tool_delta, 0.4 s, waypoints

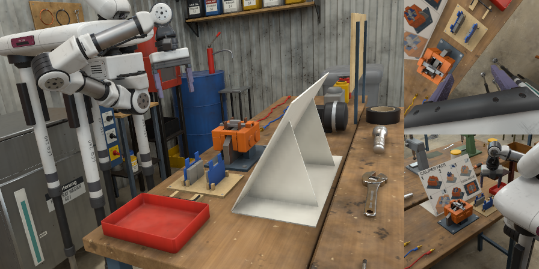R -95 144 1002, 8 99 -10, -94 4 -34, 86. Base. Camera 400, -3 28 96, 99 11 0

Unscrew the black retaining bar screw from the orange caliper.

R475382539495492552432 B500500500
